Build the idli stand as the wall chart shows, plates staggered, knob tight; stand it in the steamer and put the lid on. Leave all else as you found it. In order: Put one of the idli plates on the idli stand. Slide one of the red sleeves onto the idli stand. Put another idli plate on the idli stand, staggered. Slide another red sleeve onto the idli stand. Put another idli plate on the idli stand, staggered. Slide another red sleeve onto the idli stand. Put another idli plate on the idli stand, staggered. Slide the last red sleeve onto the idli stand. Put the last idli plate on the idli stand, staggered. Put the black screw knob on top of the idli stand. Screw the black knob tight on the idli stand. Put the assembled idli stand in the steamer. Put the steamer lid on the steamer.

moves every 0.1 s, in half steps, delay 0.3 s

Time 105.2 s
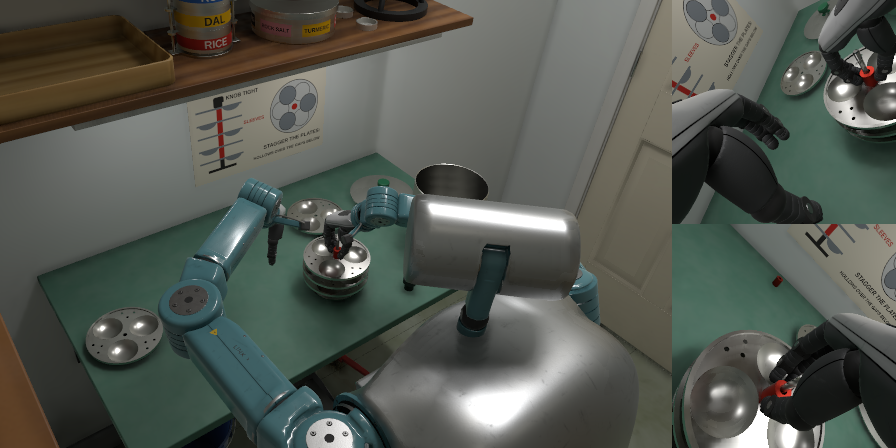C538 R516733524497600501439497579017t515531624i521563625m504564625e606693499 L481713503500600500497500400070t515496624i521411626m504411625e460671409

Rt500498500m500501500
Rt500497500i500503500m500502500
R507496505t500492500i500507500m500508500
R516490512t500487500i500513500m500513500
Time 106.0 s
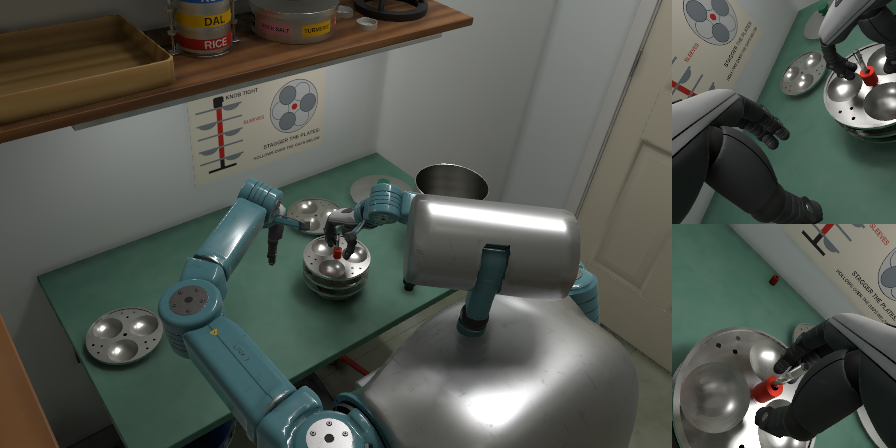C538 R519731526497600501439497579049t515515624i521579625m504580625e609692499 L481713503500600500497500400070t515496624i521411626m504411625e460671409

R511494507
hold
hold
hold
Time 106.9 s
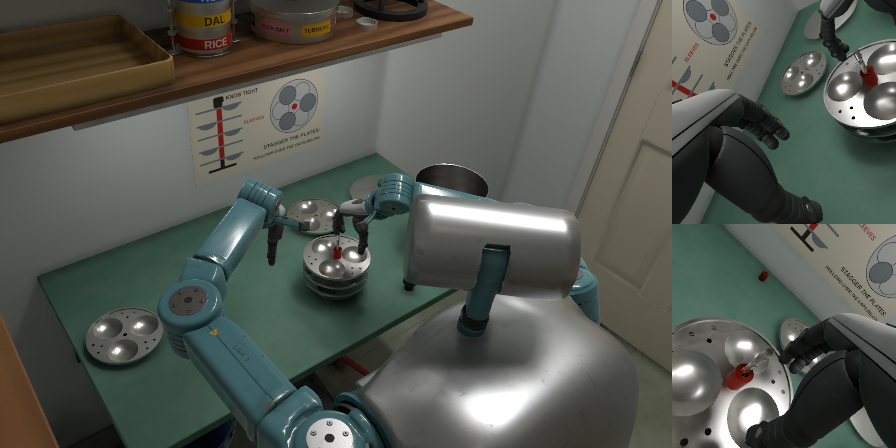C538 R522728528497600501440497580070t515504624i521589625m504589625e610691499 L480714501500600500498500400070t515496624i521411626m504411625e458672407

R423500422496514505500e414510487 L420538449500492493500
R424506424496514505500 L422542448500492493500
R425508426496516505500 L422542448499492494500
R427518425496516505500 L421540446499494494500e473516444
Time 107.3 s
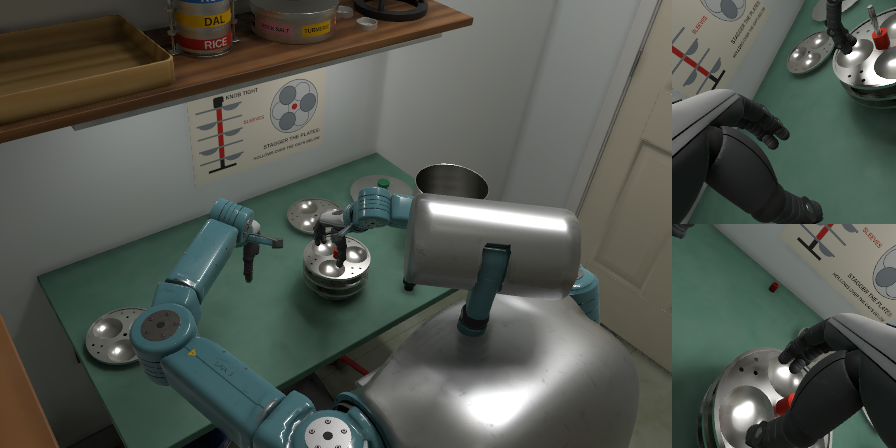C538 R508728513494600499448497586070t515504624i521589625m504589625e594694497 L465721492504600501503500400070t515496624i521411626m504411625e448677395

R428528426498514504500 L419540447501494495500e476514447
R429534428498514504500 L420540449501492495500
R429536428496514505500 L420540449500492493500
R430538430496514505500e425512442 L423540450499492494500
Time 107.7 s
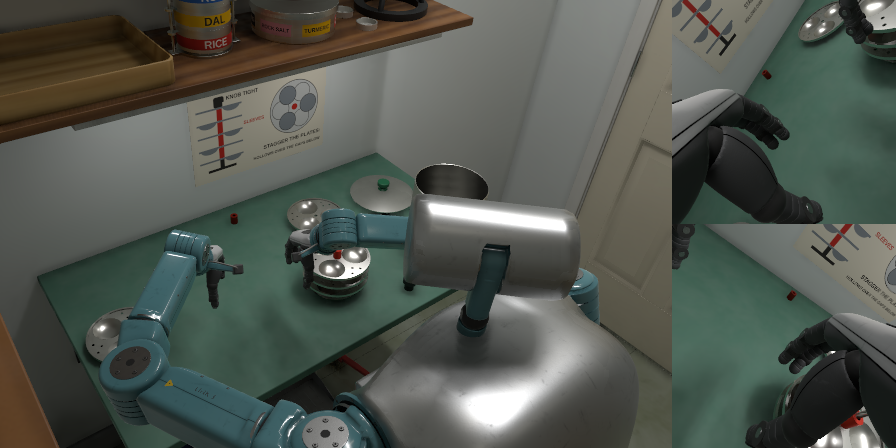C538 R491731497490599497459498591070t515504624i521589625m504589625e575697490 L448730481509600501508500400070t515496624i521411626m504411625e442682382

R433536432498514504500e431506440 L427536454500492496500
R448526447499512505500e445496453 L444528463500494496500
R466518464e465488472 L463518475
R484508484499502503500e484488488 L482510489
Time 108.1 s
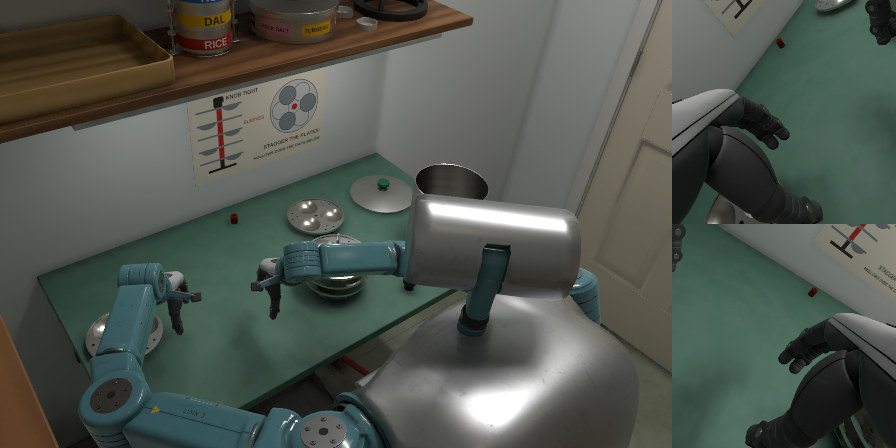C538 R476739482487599496469500595070t515504624i521589625m504589625e559700477 L431739470514599502514500401070t515496624i521411626m504411625e440686374

R495502496e494496497
hold
R501500502500500500500
B501501500
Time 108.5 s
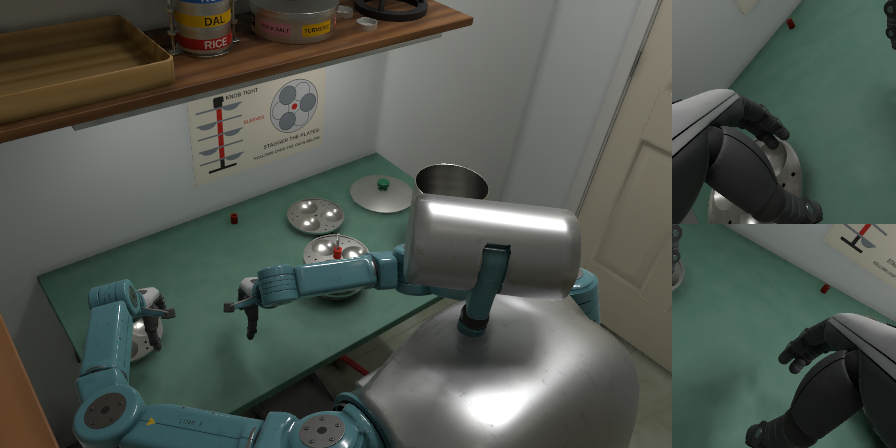C538 R469743475485599496473500596070t515504624i521589625m504589625e554698473 L424742465515599502516500401070t515496624i521411626m504411625e440687372

R500500500 B506506500
B515516500
B525526500
B533534500
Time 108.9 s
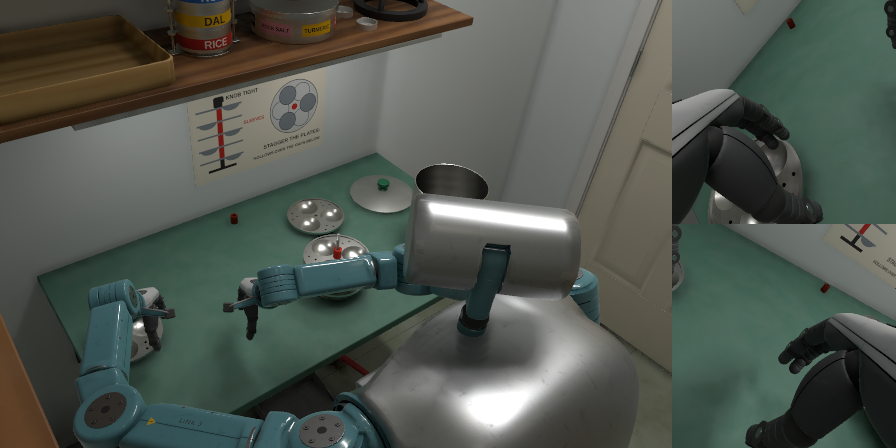C538 R468742475484599496473500596070t515504624i521589625m504589625e553698474 L424742466515599502516500401070t515496624i521411626m504411625e438687372

B538539500
R500500500 B539540500
B537538500
B532533500
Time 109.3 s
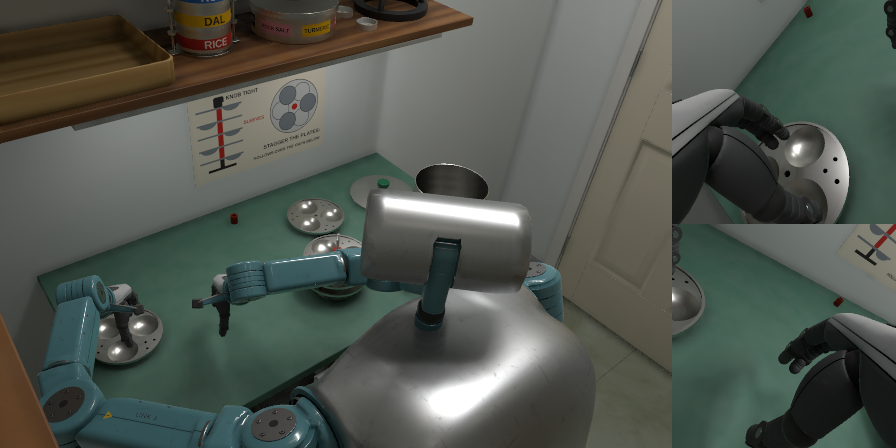C538 R448742478485599496473500596070t515504624i521589625m504589625e533698476 L404742468515599502516500401070t515496624i521411626m504411625e419687374

B524525499
B515515499
hold
hold
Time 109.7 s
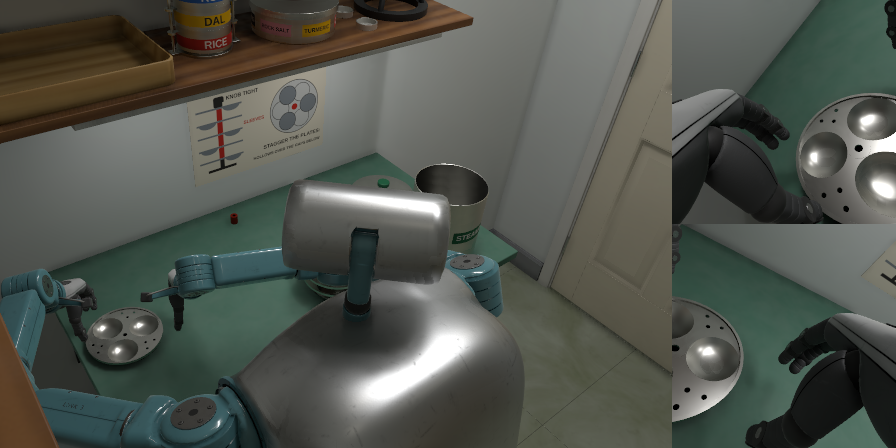C538 R427743480485599496473500596070t515504624i521589625m504589625e513698478 L383743470515599502516500401070t515496624i521411626m504411625e398687377

hold
hold
L497502499
hold
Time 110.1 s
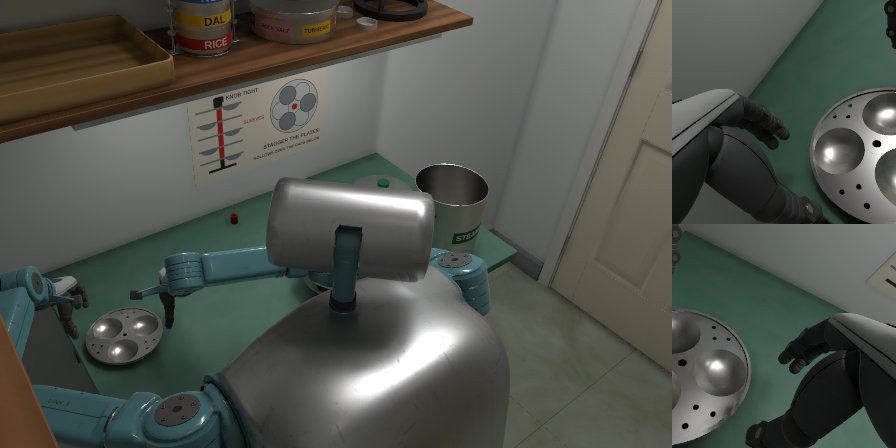C538 R426742480485599496473500596070t515504624i521589625m504589625e511698479 L382742471515599502516500401070t515496624i521411626m504411625e397687377

hold
hold
R496510500 L498510501
R493522500e495498496 L498524501
R490538499e493494495 L498540501
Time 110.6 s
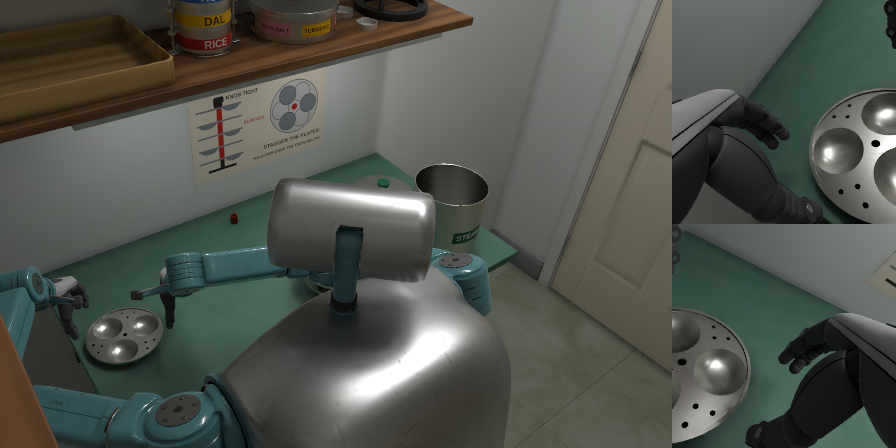C538 R426742480485599496473500596070t515504624i521589625m504589625e511698478 L382742471515599502516500401070t515496624i521411626m504411625e396687377

R489546502e491494492 L497548502
R489546502e490498490 L502546503
R493540500e491504489 L505540501
R492528498 L507528500
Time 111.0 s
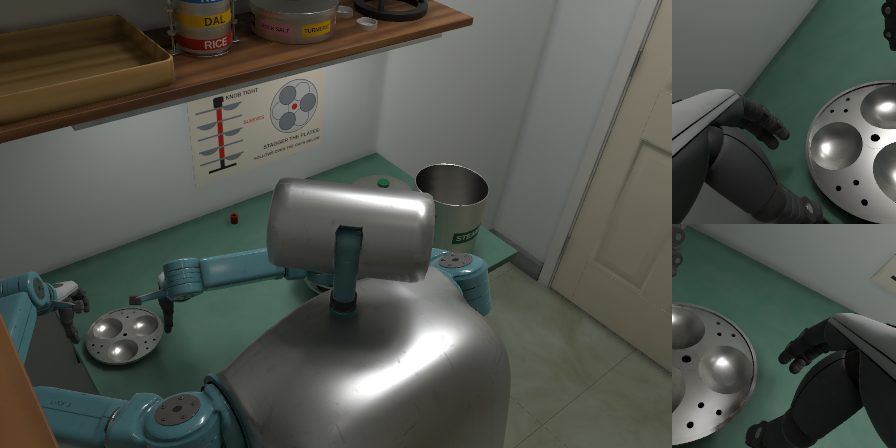C538 R425748480485599496473500596070t515504624i521589625m504589625e509698477 L381748471515599502516500401070t515496624i521411626m504411625e398691379

R489514497 L509514504
R489506497 L512504505
R489502497 L513502502
R490500499 L510500501
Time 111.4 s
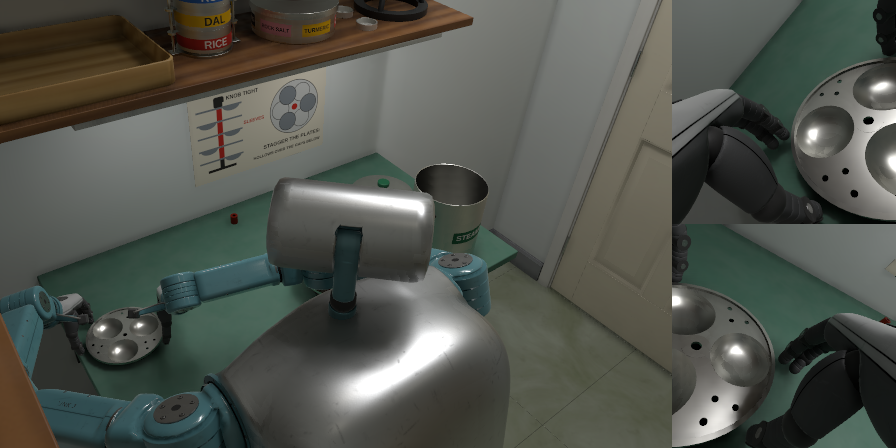C538 R422756480485599496473500596070t515504624i521589625m504589625e507698474 L382756471515599502516500401070t515496624i521411626m504411625e399694380

R492498498 L508500502i500501500
Rt502501501
Rt504502501 Li501501500
Ri501499500 L505500501t502500500
